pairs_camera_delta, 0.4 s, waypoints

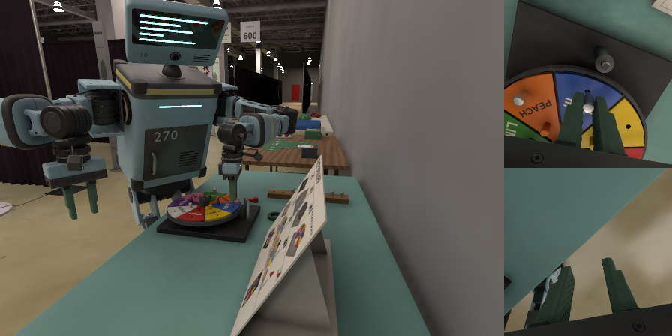R -394 100 634, 0 96 26, -68 20 -71, 32. L -62 94 909, 0 96 27, -9 27 -96, 12. Base. Camera 433, 0 -96 -27

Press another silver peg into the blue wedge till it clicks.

R: position x=+0 y=+0 z=+0 | L: position x=-1 y=+11 z=+4 grip=-12 | base forward=+0 left=+0 turn_left=+0.0
